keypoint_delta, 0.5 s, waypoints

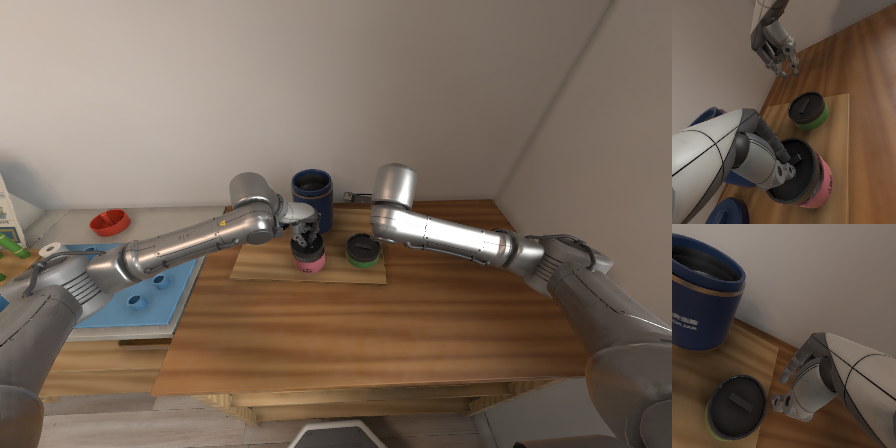R 116 482 484, -1 100 1, 22 0 98, 9, tips 16 32 134, 17 69 135, 7 47 80, -11 43 72. L -81 521 451, 0 100 0, -78 0 -63, 0, tips 17 -40 134, 17 -61 135, 7 -48 68, -11 -46 61. Base. Camera 631, 0 71 70, 100 0 0

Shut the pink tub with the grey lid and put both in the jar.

R517528489501499503502499494t500500500i500500500m500500500r500500500 L504504499501499501501499501t505463481i508536480m500501501r500501500 B500500500
